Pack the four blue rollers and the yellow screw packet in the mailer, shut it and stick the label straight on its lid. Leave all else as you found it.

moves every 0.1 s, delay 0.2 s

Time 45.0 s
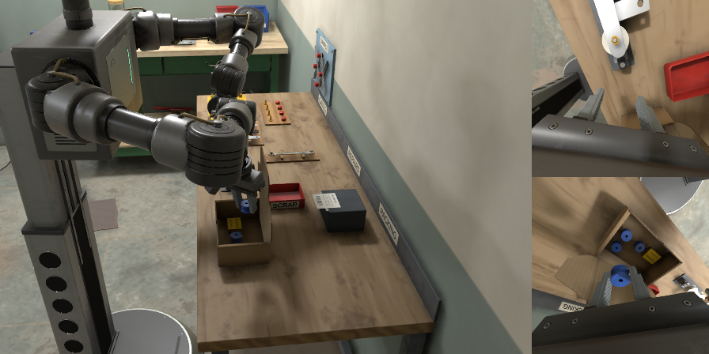C532 R492690513514597521417500556031e481607436 L472702584499600500592501461056e489604635

R504555530500518499500
R503557518500510499500
R502553507
R501543500
R500530498
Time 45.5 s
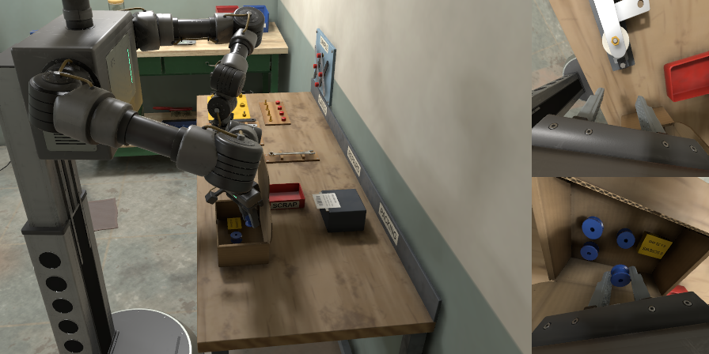C532 R495715529520597515439500579031e488626460 L472702584499600500592501461056e489604635

R500518499500500500510
hold
R500502500
hold
R500492499e503492499
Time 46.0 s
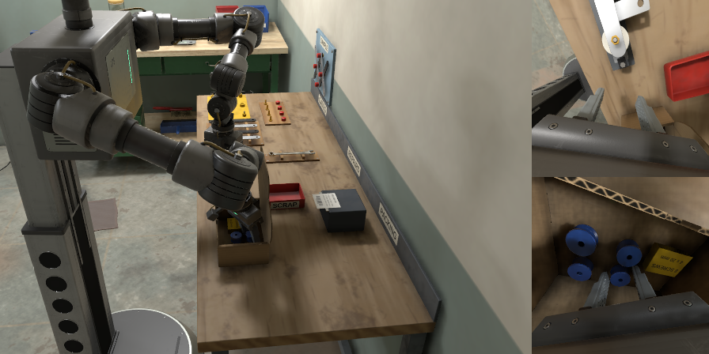C532 R495726529520597515439500580041e485636460 L472702584499600500592501461056e489604635

R500478499e506482499
R500461499e509471498
R499449499e510463498
R496447492499494500515e508459490
R489457478497483501500
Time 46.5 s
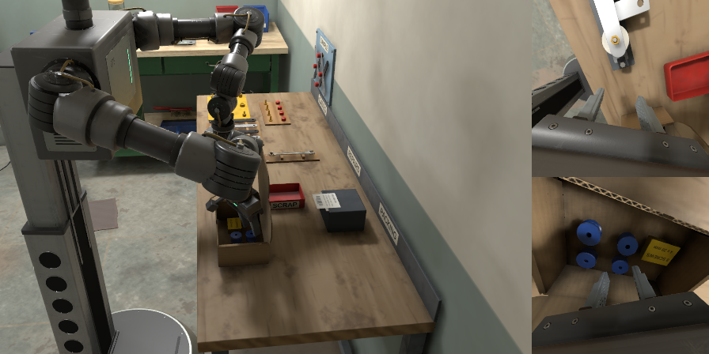C532 R495716528521597516439500579041e486630460 L472702584499600500592501461056e489604635

R481472462495470503500
R474482449494461504500
R471487442493456504500
R470490440493455504500
R478493442493455503500
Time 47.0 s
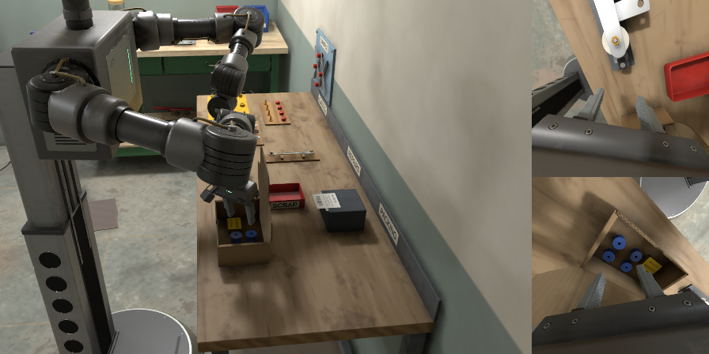C532 R487699512511598516412502547056e486614446 L472702584499600500592501461056e488605635

R491499443493457502500e477488462
R504506442492458501500
R513511439492457499500
R516512444493460498500
R513510455495467498500
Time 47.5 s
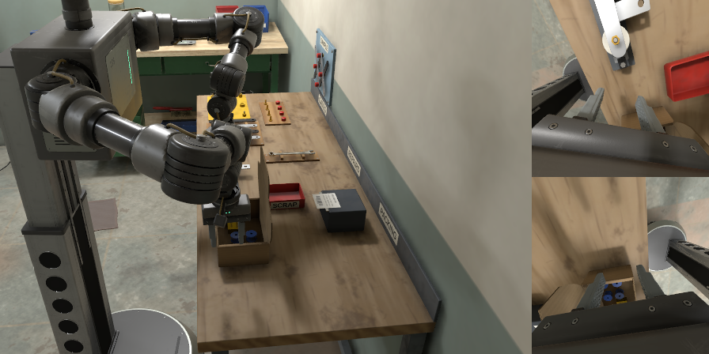C532 R481698484499600507403501476056e474609425 L471702584499600500592501461056e488605635

R508507471496478499500
R504503487498490499500
R502500497499497499500
hold
hold
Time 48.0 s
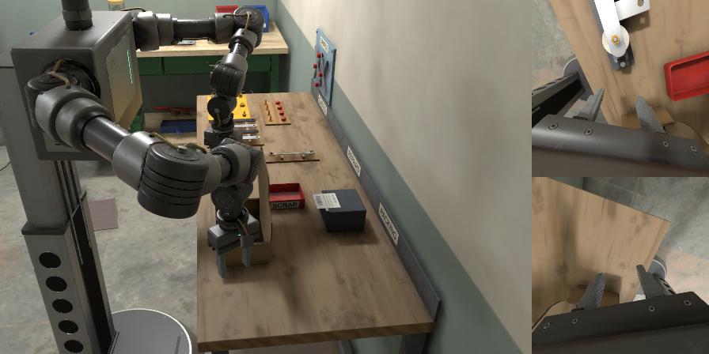C532 R486702467500600500420500439056e467609416 L471702584499600500592501461056e489605635

hold
R499495500e501492501 L500495500e501492498
R499487501e501485501 L500487500e500484498
R500478501e501478501 L500478500e501476499
R500473500e500476500 L499473500e500474500
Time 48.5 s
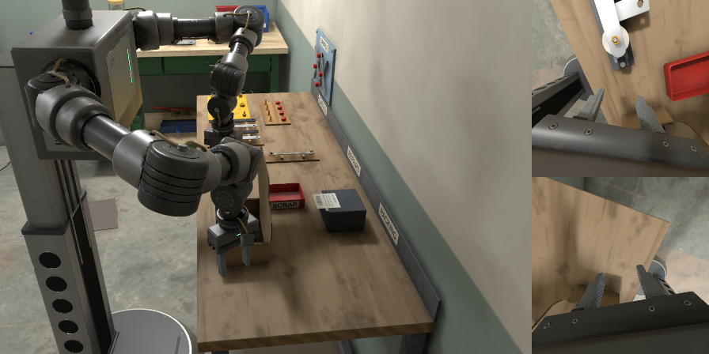C532 R486701467500600500421500439056e467608416 L472701584499600501592501461056e489604634

R500476500e500477500 L499476500e500477500
R499478500e500478500 L500477500e500478500
R500482500e500480501 L500481500e500481500
R500487500e500485500 L500487500e501486500
R500495500
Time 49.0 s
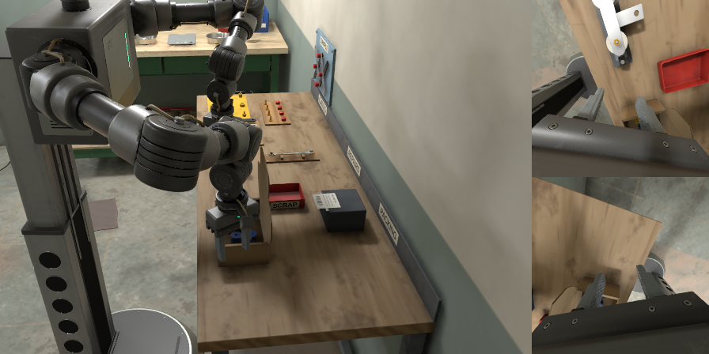C532 R486689468500600500421500439056e467597416 L471689584499600500592501461056e489592634

hold
hold
hold
L500500500
B499500501
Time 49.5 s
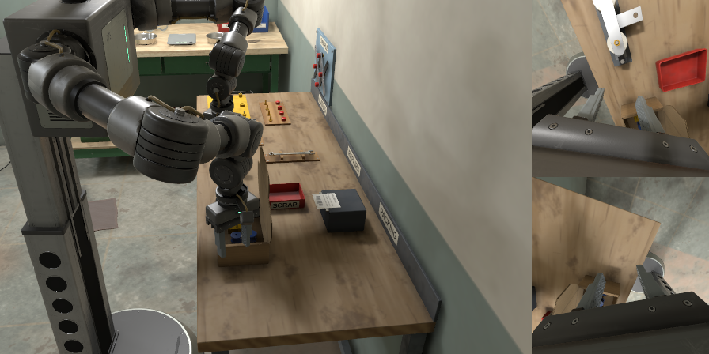C532 R486687468500600500421500439056e467593416 L471687584499600500592501461056e489589634

B490500507
B475500516
B460499526
R493496502 B450499533
B446498535
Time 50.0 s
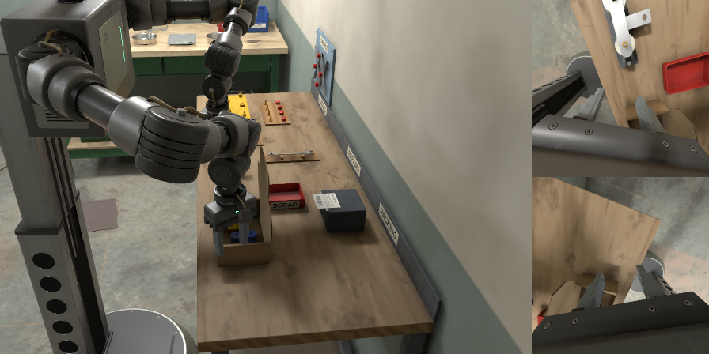C532 R483688471499600500422500437056e465593418 L465688586498600501593502464056e482589636

L495498501 B448498534
B457499528
L506502499 B470499518
R506504498 L507502498 B487500508
hold
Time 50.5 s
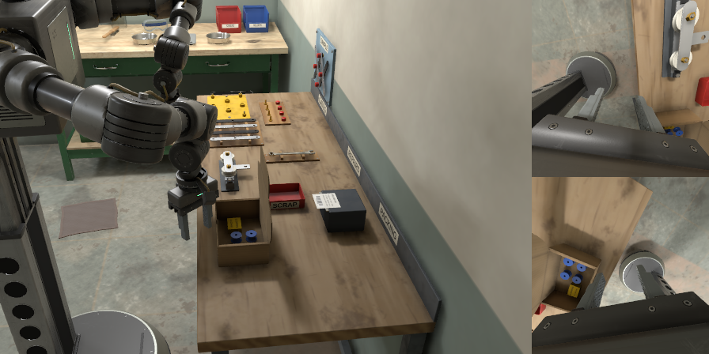C532 R462686482501600500431501428056e454593428 L430687595500600500597500475056e443589647

hold
hold
hold
hold
hold
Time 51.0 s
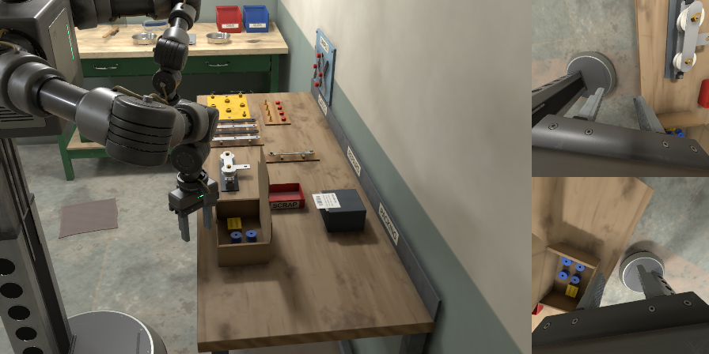C532 R463687483500600500431500427056e452593428 L430687595499600500597501476056e439589647

hold
hold
R509497502500487500469 L512499498502513499469
R517493504500473500500 L523497495503527497500
R525490506500461499500 L534496492505539495500
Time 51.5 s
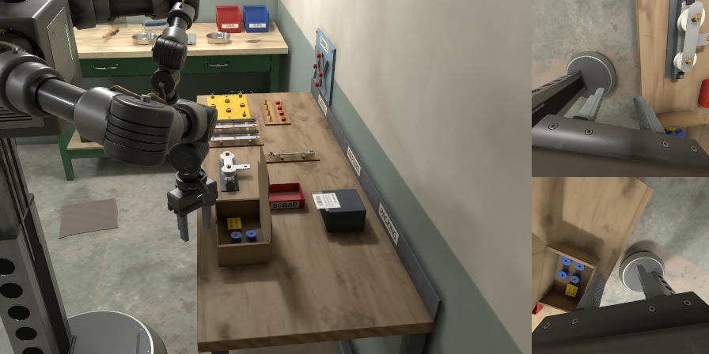C532 R463687483500600500432500427056e452593428 L430687595499600500597501475056e438589647

R529490506500456499500 L540496491506544495500
R531490507500454499500e509487514 L543496490506546495500e507488477
R531490507499452499500 L543496490506547495500e506487480
R531489508499452499500 L542496489504547493500e503491489
R530488508500452499500 L542496489501548492500e500493498
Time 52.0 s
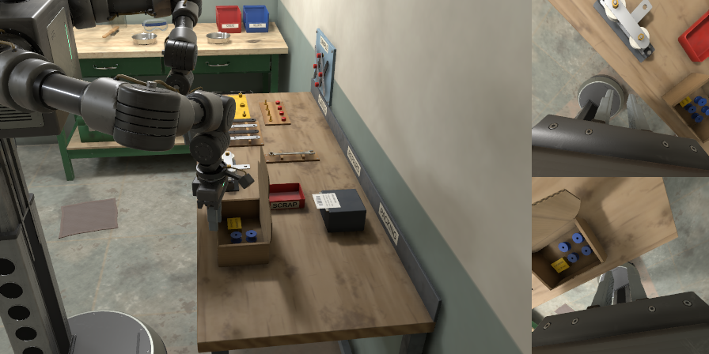C532 R476683485501600500494501400025e455589433 L448685591509599506559500419025e442585639

R530489508500452499500 L541496488500548492500
R531488508500452499500 L542495488499547491500
R531489508500452500500 L542495487499547491500
R531489508501453500500 L541496487499547492500
R529490507501453500500 L540496486497547493500e497498508
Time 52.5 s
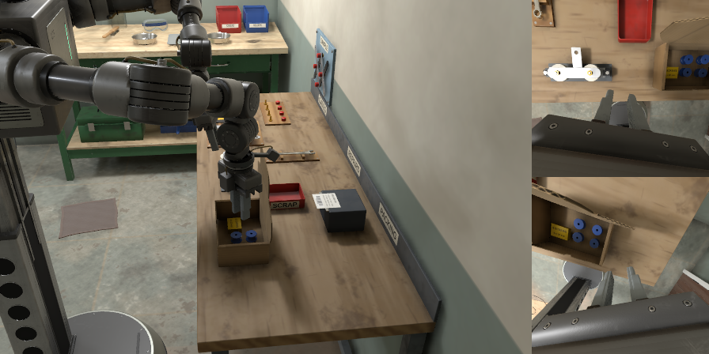C532 R491677489501600501569500427025e459583441 L468683585524597495483499402025e442581637

R528492506501452499500 L539495485494548494500
R526496506501455499500e507489524 L538494485493548495500
R521503506500460499500 L536496485492547496500
R515512505500475499500 L532501484493545496500e507516481
R509519502 L528507484494540496500e509523473
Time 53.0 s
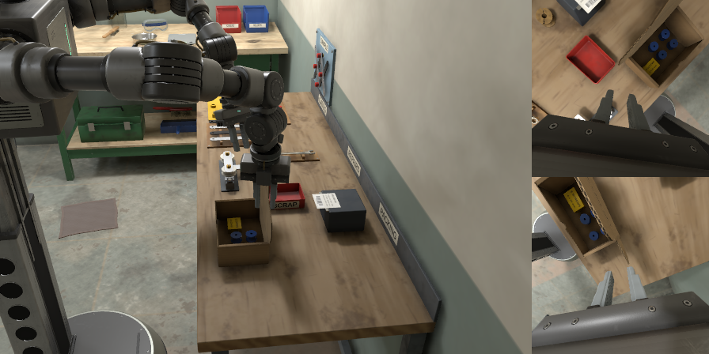C532 R505674493500600503600500497025e463578452 L488681578519593469417499444025e441581640

R505515500500498500500 L519515484496526497500e509524472
R501507499 L511518486498511498500
L504513491
L501505497
hold
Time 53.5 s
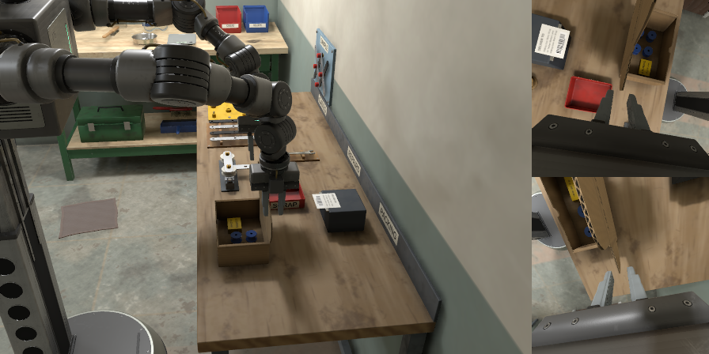C532 R509680493499600503599500513025e465581458 L499687570505590457401500488025e444591628

hold
hold
R500511500 L501510495
R500521500 L501519490
R499527501 L500524488
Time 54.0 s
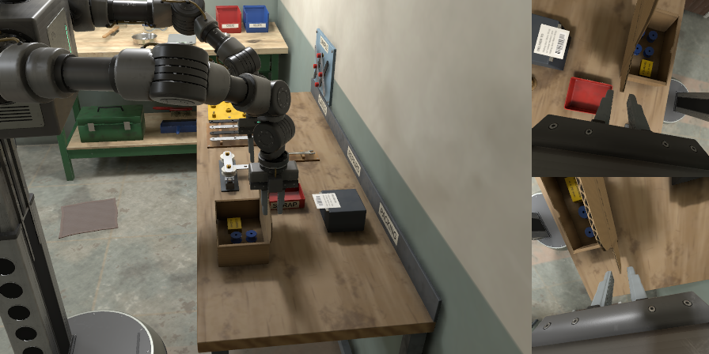C532 R508679494500600503599500512025e465580458 L499688570506590457401500487025e445592627

R499524501 L501521489
R499516500 L500514493
R499506500500500500475 L500505497500500500475
L500500500
hold
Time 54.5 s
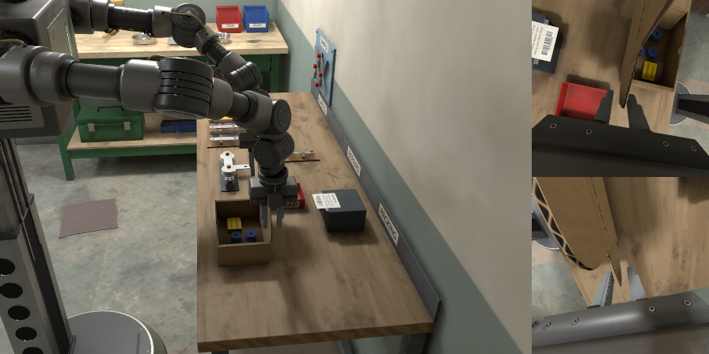C532 R508690494500600503599500513025e466587460 L499697565505590457401500487025e445600621

hold
hold
hold
R500500500500501500500 L499500500500499500500
R497500500500507499500 L497500500500493499500
R494500500501514498500 L494500499500486499500
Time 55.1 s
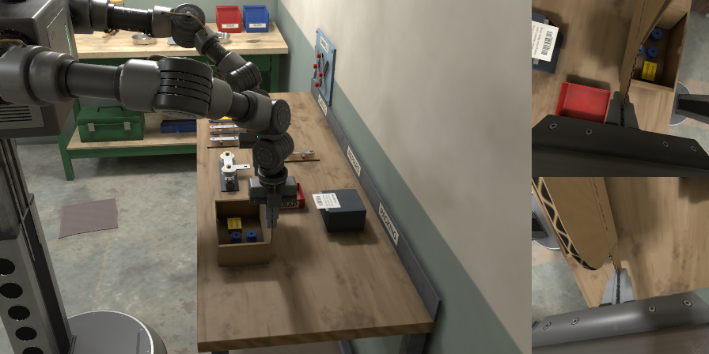C532 R508690494499600503599500513002e466588460 L499697566505590457401500487002e445600620

R489500500501522498500 L490500498500478498500
R486501501501527497500 L487501496499473497500
R484501502502532496500 L485501494499469496500
R483502503503534495500 L485502492498467495500
R483502505504535495500 L486502490498465495500
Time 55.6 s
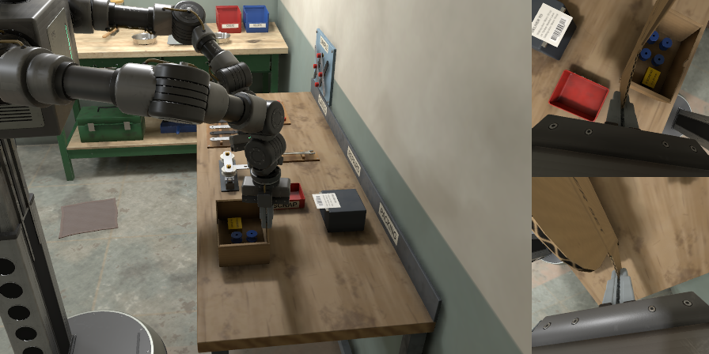C532 R504690494503600503599497486002e464589455 L496697565520590461408503461002e444600629

R484503507504536496500 L487503488497464495500
R486503509505536496500 L489503487497465495500
R486504510505535495500 L490504486496465495500
R488504511506534495500e498508496 L492504486496467494500
R488504511507533495500 L493504485495467494500
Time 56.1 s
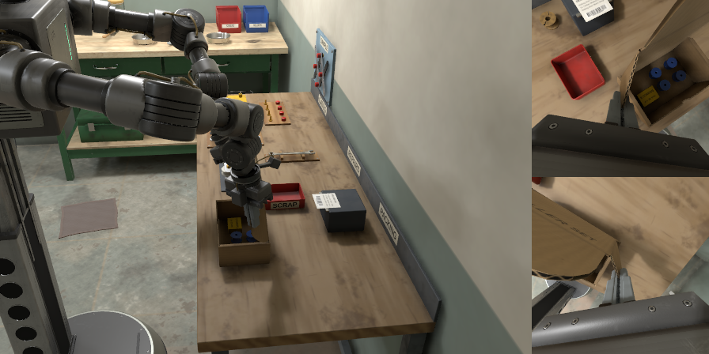C532 R496691497513599503573493432002e462593447 L489698560547586478446508416002e443606629

R490504511507532494500 L495504486495469493500
R491504511507530494500 L496504486495470493500
R492505510507526493500 L497505488495474492500
R493506509507521491500 L497506490496479490500
R493508505505512489500 L496507494498488488500
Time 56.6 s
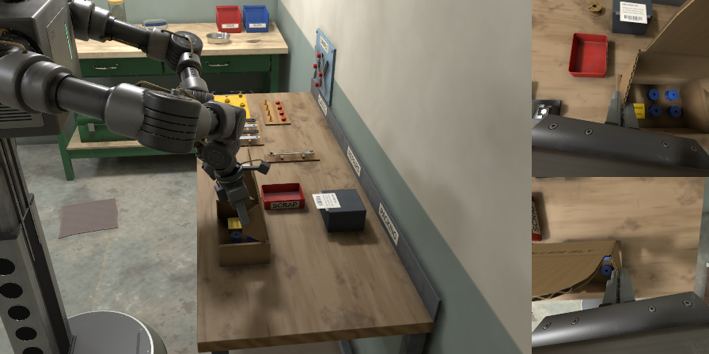C532 R491692502525597503525497403002e461598447 L486699554562579502500503400002e441619611

R492510502504505486500 L495508497501496486500
R491511499502499484500 L495510499503501484500
R491512498501497484500 L495511501504503483500
R493511497499495485500 L496509501504504485500
R494510497499495488500e491514491 L497508502504504488500
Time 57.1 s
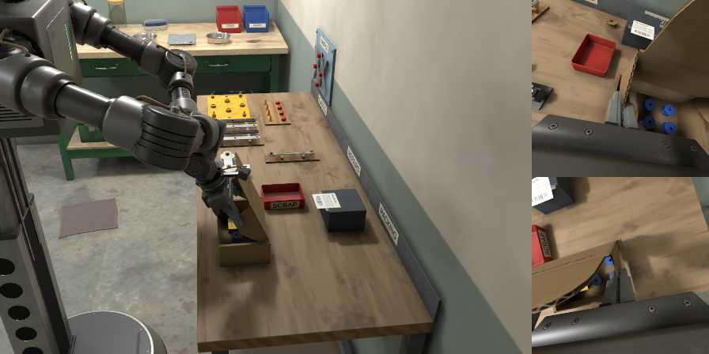C532 R487696504545589505506503400002e459606444 L484703551576564512518497402002e437629601

R496507498499497492500 L498505501503503491500
R497504499499499495500 L499503501502502495500
R499502499
L500501501501500499500
hold
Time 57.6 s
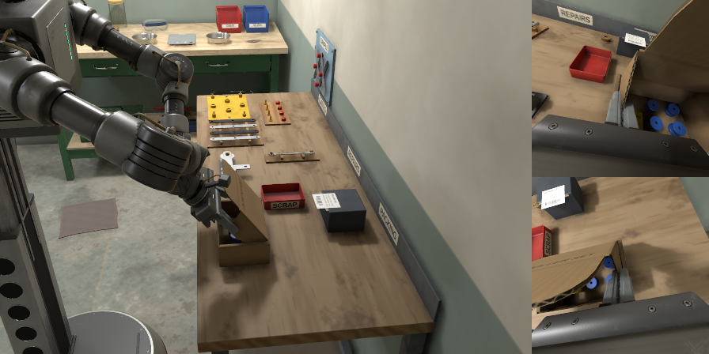C532 R485700503561579507512500401002e455612440 L483706551587548510512500401002e436630597

R500501500500500500500
hold
hold
R500500500
R500500500500500500516
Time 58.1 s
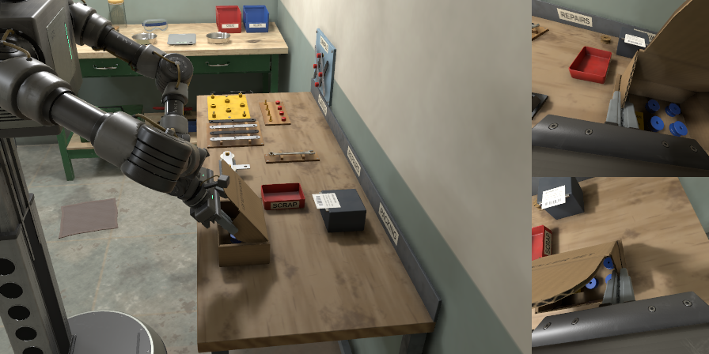C532 R485700503561579507513499401002e455613440 L483707552587547510511501401002e436630597

hold
hold
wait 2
L500500500
R495494500
R487483499
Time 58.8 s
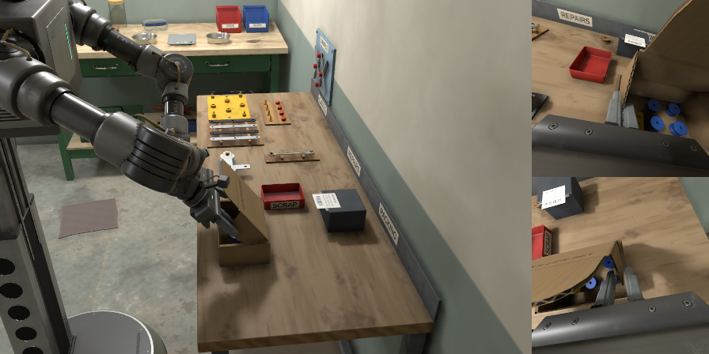C532 R485701503561579507513499401018e455613440 L483707552587547510512501401002e436630597

R480470495500500506500e508478504
R476458489498500516500e512458503
R477451483496500525500e509438498
R480447481495501530500e504427494
R489451485497508531540e499433496
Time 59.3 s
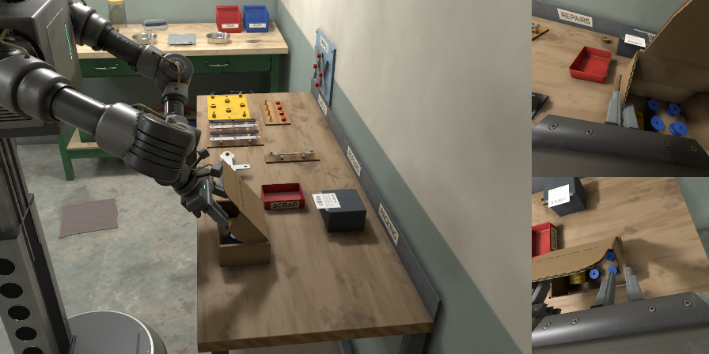C532 R478690501554584508514500401018e457605440 L483707552587547511512501401002e436630597

R503460495501524527540e501446508
R517471507504537522538e505464518
R526479517504544519500e509477527
R528486526506545518500e510486530
R525491537509545516500e510498527
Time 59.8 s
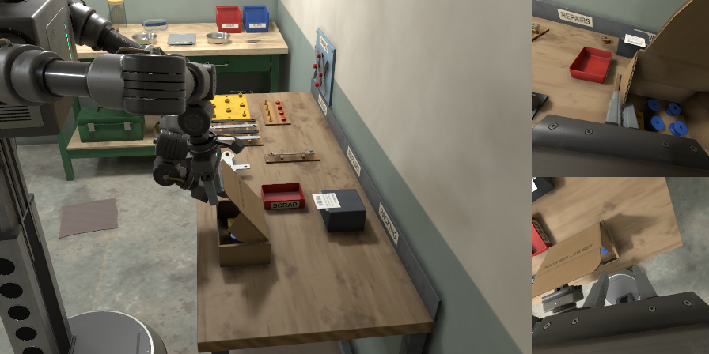C532 R475669496513599501486502401051e459577441 L483706551587547511512501401002e436630597

R519496547513545514500e509514520
R511502557516544512500e507524511
R506506561517544511500
R504508561517543510500
R502510552515536508500
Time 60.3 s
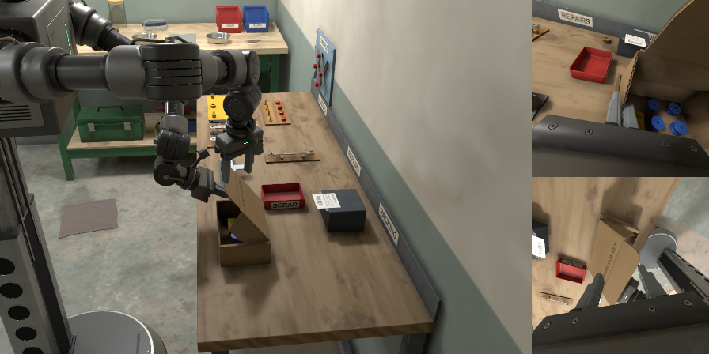C532 R486666516491598518420503439060e463578453 L483707552587547511512501401002e436630597

R498515534510523505500
R492520517506512502500
R487521505
R485522500
R486523498
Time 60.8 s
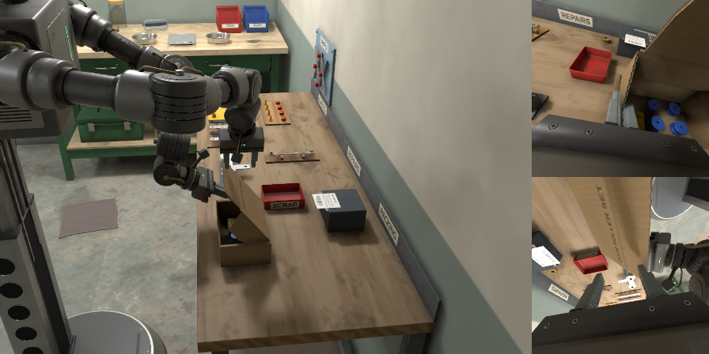C532 R486672537494591541401499487060e464593454 L483707552587547511512501401002e436631597

R489527499
R495528499
R501528500e499513504
R508527500
R513525501
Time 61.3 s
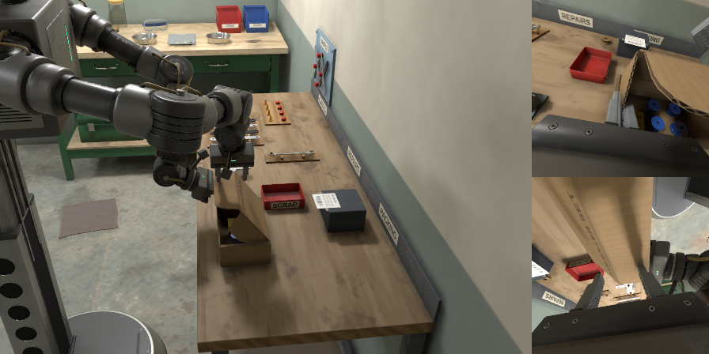C532 R480683537494590542401499488060e463601453 L483707552588547511512501401002e436631597

R517521502
R513514501500500496482
R502506500500500489500
R494501498501500487500
R494499499501500491500
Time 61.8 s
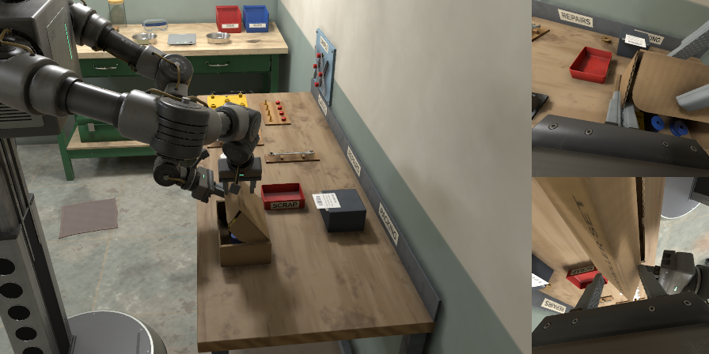C532 R486693537495590543401500488060e463606457 L483707552588547511512501401002e436630596

R496499499
hold
hold
L501500501500500500514
hold
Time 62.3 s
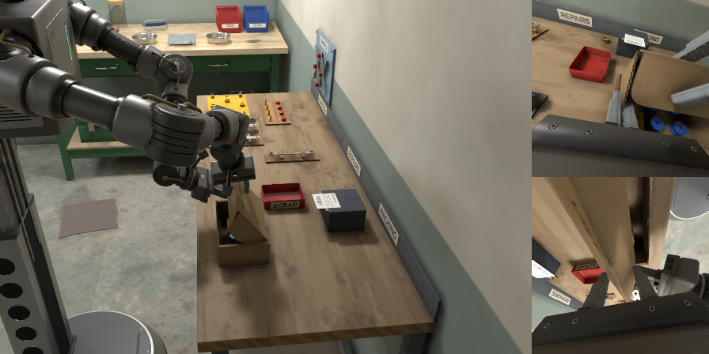C532 R484693537506590544401512488044e462607453 L482707551587547510511501401002e436630597

hold
hold
L499499500
L489495499
L478489499500499500500
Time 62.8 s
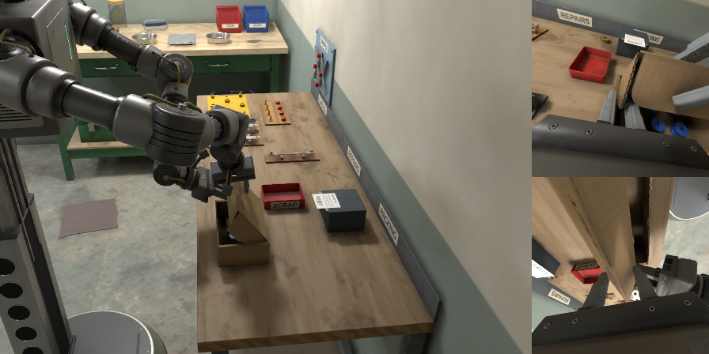C532 R484693537506590543401512488043e462607453 L483707551588547510511501401016e436630597

L470485503499498502500
L469484511499497506500
R500501500 L472485525498495511500e457557555
L477486540497492516484e443560559
R497505500500500494500 L486488545497496517500e442550551
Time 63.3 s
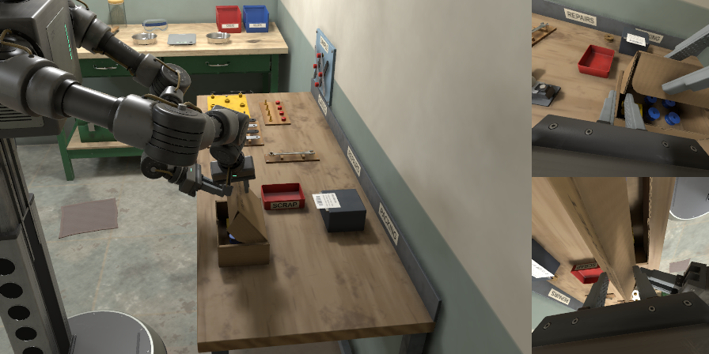C532 R484692537505590544401512488043e462607453 L472701552585551512513500401016e429643607

R493510499501500487500 L495491538498504516500e452535535
R490515499502500482500 L503494521499514510500
R490516498503499480500 L507496507500521505500
R491517498503499481500 L509497500501525502500e549437549
R493517499503500482500 L508500501501525502500e549424551
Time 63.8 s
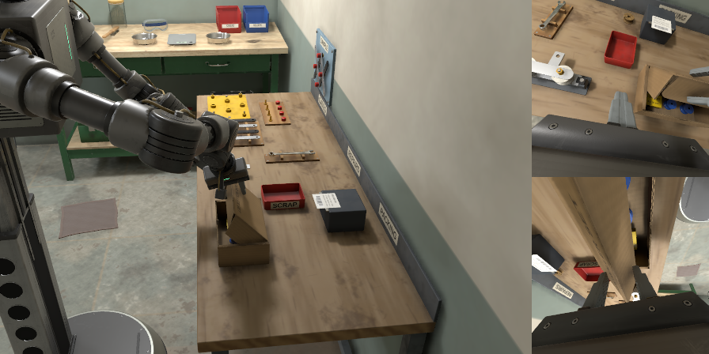C532 R482695537518588545404526488043e460610449 L466697569569572508511500401000e406664628

R493517499502500482507 L507501503500525503500
R493517499502500482500 L507501501500525503500
R493514498501501491500 L508499499500526502500
R493507498499501507500e503497504 L509499498500527501500
R493502499497500520506e515479512 L510498498500528501500
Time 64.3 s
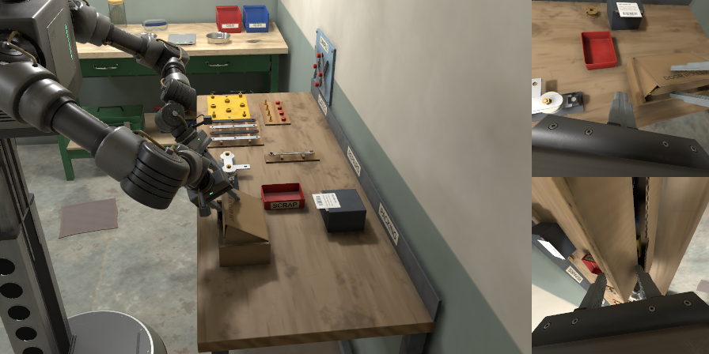C532 R478703537544575549417555489051e452625442 L470696569564574481470501405000e424634650

R494501500496500526500e519474517 L510499499500527502500
R494504499496500528500e517478519 L509500499500525502500
R493506499496500529500 L507500500501522501500
R493509498496500526500 L505499499501520501500
R495514498497500521500 L505499499501517501500
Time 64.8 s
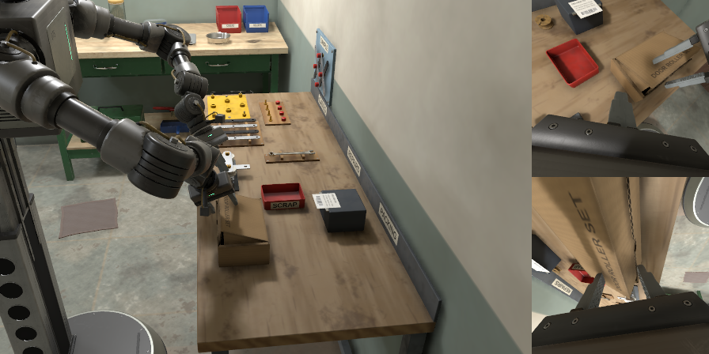C532 R475705536522586546406531488058e456619447 L474696568548576456432501427000e425623658

R497515499498500514500 L504500499500513501500
hold
L500500500
hold
L499499500500500500500
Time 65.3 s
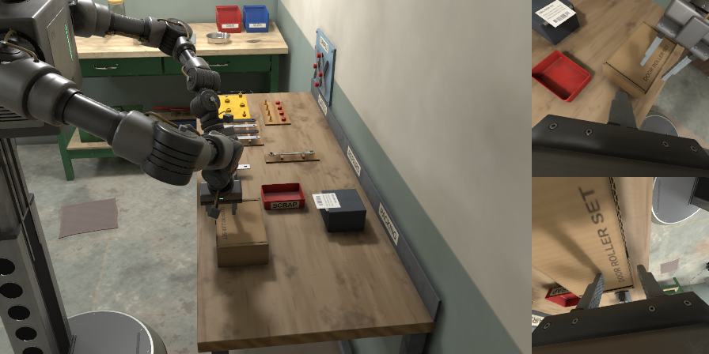C532 R473710536495590542401500487058e459618454 L477695568535577446415500447000e427619658

R500499500500500500476
R502490500
R508481501499501497500
R525480504497503488500 L500500500
R543487506494505477500
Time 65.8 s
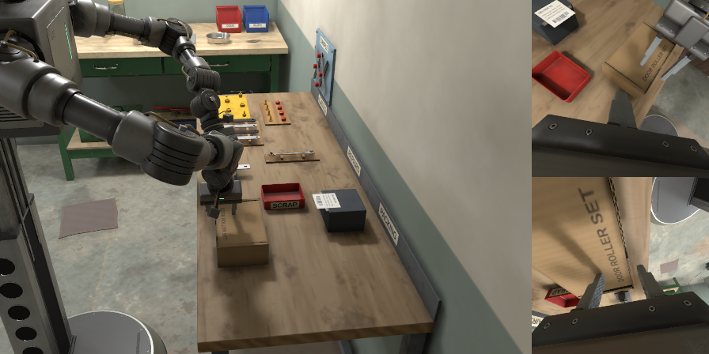C532 R473709536495591542401500487054e459617454 L477695567534577446415500447000e427619658

R560491508492507468500e507494519
R569492508491508463500e507497525
R574491509491508461500e506502530
R573489509491508461500e504508532
R572489508492508460500e502512536
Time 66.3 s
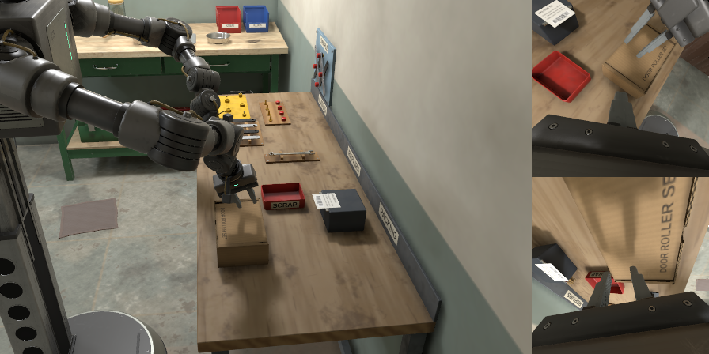C532 R495702538534589532407537494034e462613460 L477695567534577446415500447000e427619658

R568488507492508461500e501511543
R555489506493507468500e500509543
R541490505495505476500
R522494503498503486500
hold
